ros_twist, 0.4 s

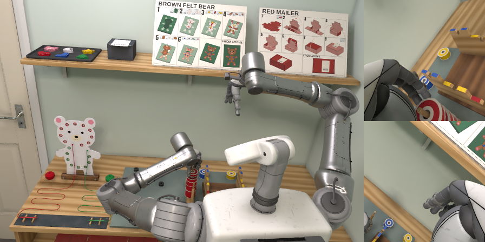R 555 -37 562, 0 0 -100, 100 0 0, 104, tips 9 -10 133, 25 112 135, 7 113 135, -11 113 131. L 621 82 192, 1 -1 -100, -81 59 -1, 48, tips 13 -18 134, 26 -82 135, 7 -83 136, -11 -46 60. Base. Camera -537 326 1058, 88 -13 -46, -11 -99 7

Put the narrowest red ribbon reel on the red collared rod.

right_twist: {linear: {x: 0.000, y: 0.000, z: 0.000}, angular: {x: 0.00, y: 0.00, z: 0.00}}
right_gripper: {position: 0.104}
right_thumb: {thumb_x: 0.000, thumb_y: 0.000, thumb_z: 0.000}
right_index: {index_x: 0.000, index_y: 0.000, index_z: 0.000}
right_middle: {middle_x: 0.000, middle_y: 0.000, middle_z: 0.000}
right_ring: {ring_x: 0.000, ring_y: 0.000, ring_z: 0.000}
left_twist: {linear: {x: -0.001, y: 0.000, z: -0.029}, angular: {x: 0.00, y: 0.00, z: 0.00}}
left_gripper: {position: 0.054}
left_thumb: {thumb_x: -0.001, thumb_y: 0.025, thumb_z: 0.002}
left_index: {index_x: 0.001, index_y: -0.015, index_z: 0.001}
left_middle: {middle_x: 0.000, middle_y: -0.017, middle_z: 0.002}
left_ring: {ring_x: 0.000, ring_y: 0.000, ring_z: 0.000}
cmd_vel: {linear: {x: 0.000, y: 0.000}, angular: {z: 0.000}}
